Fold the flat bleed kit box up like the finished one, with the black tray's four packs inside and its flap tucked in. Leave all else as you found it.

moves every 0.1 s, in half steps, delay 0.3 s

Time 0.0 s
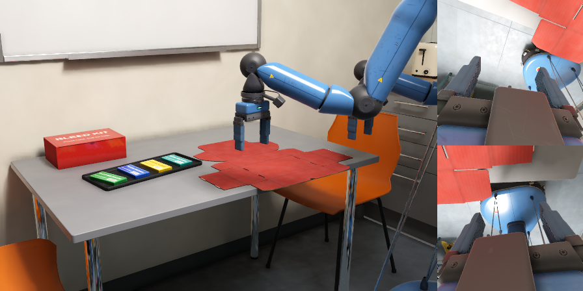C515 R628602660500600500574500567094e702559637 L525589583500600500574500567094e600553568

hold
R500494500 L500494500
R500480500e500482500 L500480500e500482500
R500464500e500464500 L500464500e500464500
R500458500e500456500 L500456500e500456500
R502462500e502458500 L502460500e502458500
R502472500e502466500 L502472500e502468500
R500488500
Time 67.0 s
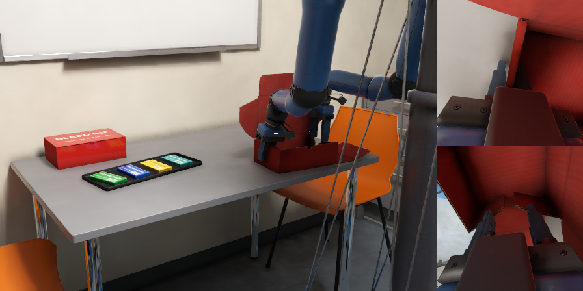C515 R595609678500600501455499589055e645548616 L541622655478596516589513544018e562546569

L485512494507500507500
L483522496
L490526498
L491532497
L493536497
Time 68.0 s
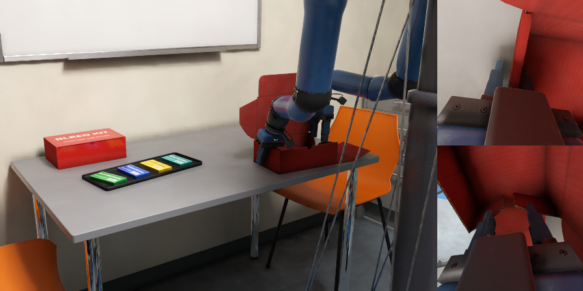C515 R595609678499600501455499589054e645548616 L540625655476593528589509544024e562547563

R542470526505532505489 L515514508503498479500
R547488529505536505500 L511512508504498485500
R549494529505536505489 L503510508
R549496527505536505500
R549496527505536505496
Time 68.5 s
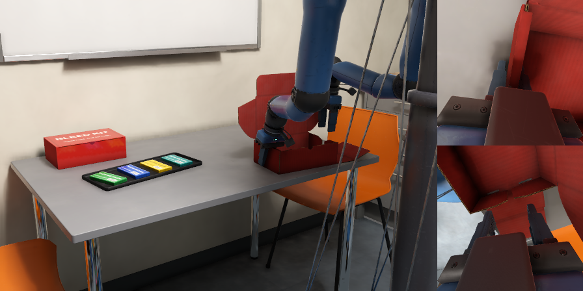C515 R604599682497600504474496596045e649549613 L543626655487595527590500544017e561547564

R547498527505536505500
R546500525505536505497
R544504526505536507500
R542508524505534507500
R540510522505534507500
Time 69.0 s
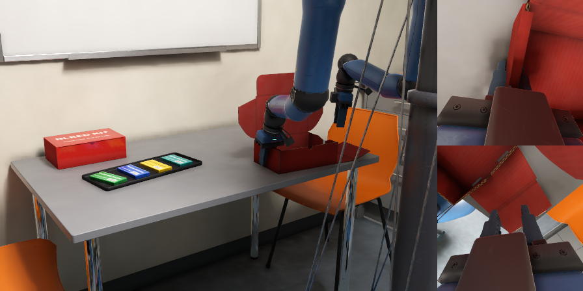C515 R618598689493599510509491599034e652549610 L543626656487595527590500544017e562547564

R538514521503536508496
R536518521503536508500
R533522519503534508500
R531524517501534508500
R529526518502536510500
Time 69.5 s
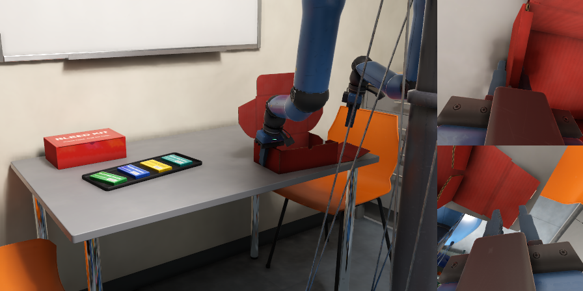C515 R629600695490598517542489590030e653549608 L543626656487595527590500544017e562547564

R529528518503536510500
R529532516502534510500
R527532518502534510500
R527530518502536510500
R527530516502536510500
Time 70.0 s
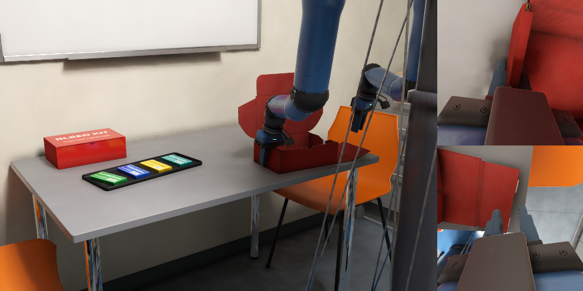C515 R638607700488597522570493571030e653549608 L543626656487595527590500544017e562547564

R525528516502532510500
R516518510501520506500
hold
hold
R500500502
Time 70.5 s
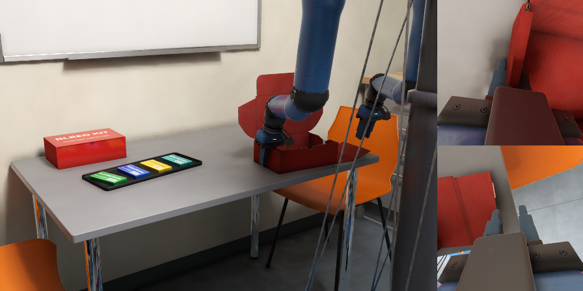C515 R645615704486595527589500545030e654549609 L543626656487595527590500544017e562547564

R500508502 L500510500502498500483
R495544505500498500500 L500512500
R491574507 L500516500
R486554502 L500516500502500502500
R481514497
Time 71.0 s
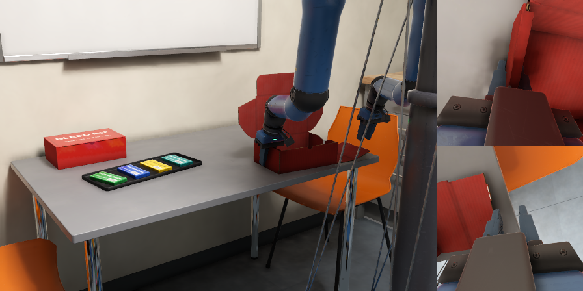C515 R645619705486595528589500545030e654549610 L543626656487595527590499545014e562547564

R479486493497498507500
R476472490492498515500
R465468483488500524500
R450466479484500529500
R429470470484498529500
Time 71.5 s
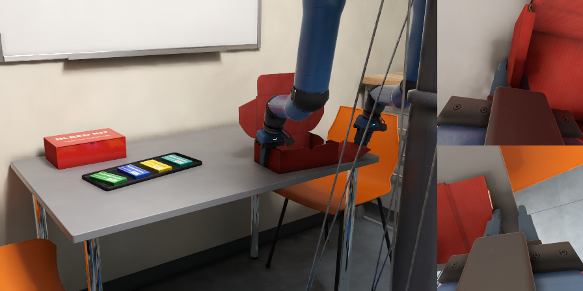C515 R641622704481595526589506545029e654549611 L543626656486595527590500545013e562547565

R420484466486498524500
R444518476492498515500
R472552490
R485562494
R490536503498500502500
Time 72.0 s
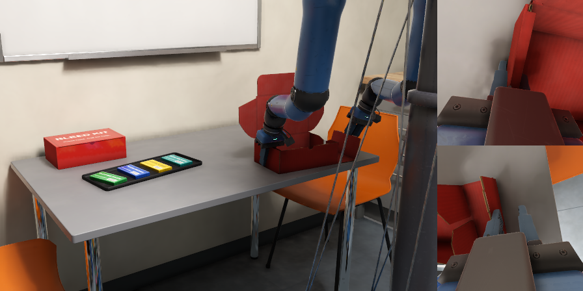C515 R626616698460591515585530543030e653549610 L543626656486595527589500545013e561547565

R492506499495500507500
R490486498494500513513
R483474496491500520500
R480472499488500524531
R480476499486500526500
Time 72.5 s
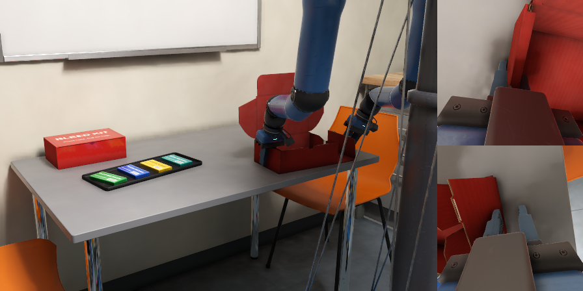C515 R624622697455589512583536542029e653549613 L543626656486595527589500545013e562547564

R482482499486500526500
R486488500493500517500
hold
hold
hold
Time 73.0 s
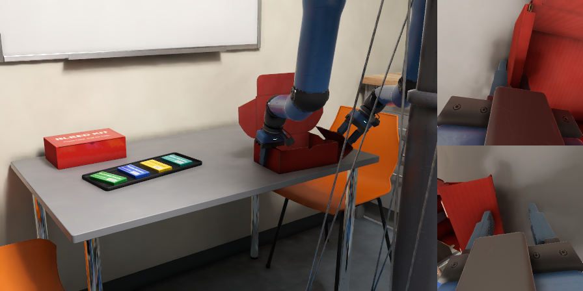C515 R620616696438578503573557538060e654549617 L542626656486595527589500546013e562547564

R484494498494500513506
R467488493488500524500
R458488492487502522500
R452490489491502518500
R447490486496500511500
